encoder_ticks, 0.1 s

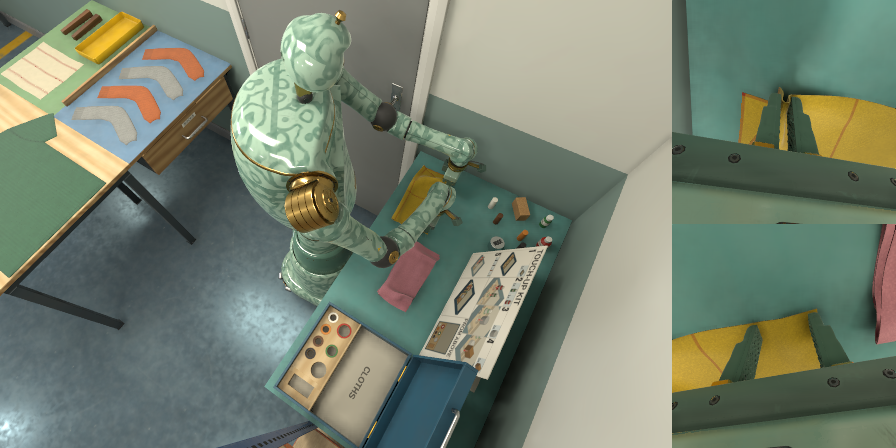R joints 34 8 -54 73 62 -105 111, 419 -59 19, 0 1 -100, -52 -85 -1, 50. L joints 42 -2 -32 48 49 -101 25, 514 102 34, 0 0 -100, -52 -85 -1, 9. Torso joints 448. Base. Camera 125 -658 1288, -4 44 -90, 100 -3 -6
2430,2135,1432,2875,2756,858,3311,50,2524,2021,1682,2594,2603,904,2330,9,448,0,0,2048

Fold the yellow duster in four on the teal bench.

2429,2133,1430,2866,2748,871,3304,50,2524,2021,1682,2594,2603,904,2330,5,448,0,0,2048
